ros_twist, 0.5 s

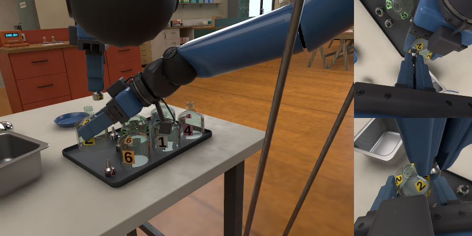R 452 265 82, 30 79 -52, 93 -36 0, 64. L 471 245 164, 2 13 -99, -98 18 0, 8. Base. Camera -109 254 282, 90 -28 -34, -32 -95 -5

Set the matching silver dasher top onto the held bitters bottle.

right_twist: {linear: {x: 0.000, y: 0.000, z: 0.000}, angular: {x: 0.00, y: 0.00, z: 0.00}}
right_gripper: {position: 0.054}
left_twist: {linear: {x: -0.033, y: 0.034, z: 0.001}, angular: {x: 0.00, y: -0.01, z: 0.14}}
left_gripper: {position: 0.000}
cmd_vel: {linear: {x: 0.000, y: 0.000}, angular: {z: 0.000}}
